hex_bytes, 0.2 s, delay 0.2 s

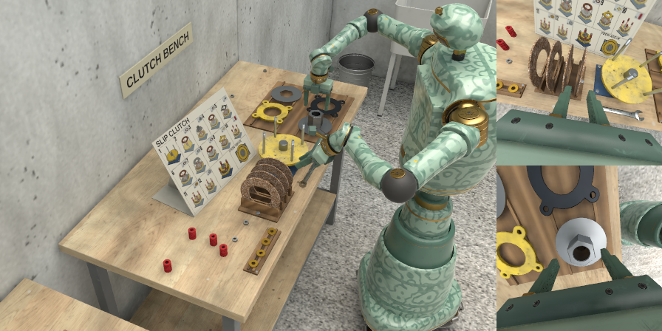R 274 1165 1823, 0 100 0, 91 0 -42, 78. L 173 1108 1378, -64 72 28, 42 1 91, 30. Base. Camera 1273, 0 63 78, 100 1 0

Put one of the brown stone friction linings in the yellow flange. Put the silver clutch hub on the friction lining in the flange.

8008008008008008004A7805805811800800800BA2800800800
